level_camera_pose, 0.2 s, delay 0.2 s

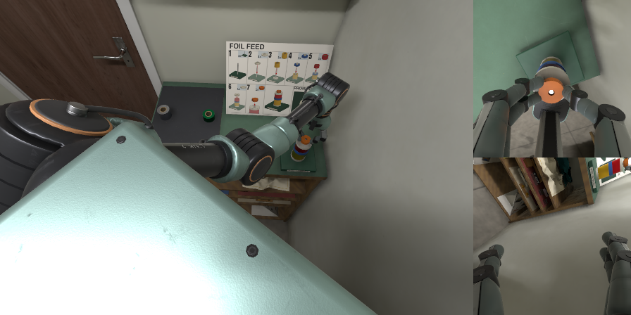R 214 795 -94, 21 52 83, 38 -82 43, 126, tips 0 -75 146, 12 74 147, -12 74 147. L 250 673 446, 0 100 0, 87 0 -50, 24, tips 0 21 145, 12 -18 147, -12 -21 146. Base. Head 39 61. Camera 822, 0 88 48, 100 0 0
R554699227521552583538418543126t500500500i500500500m500500500 L563668361500600500587500450024t500500500i500500500m500500500 B500500500 E500500

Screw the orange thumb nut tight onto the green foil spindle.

R553699227521552583537418543126 L562668361500600500512500401008t500483494i500512496m500513496
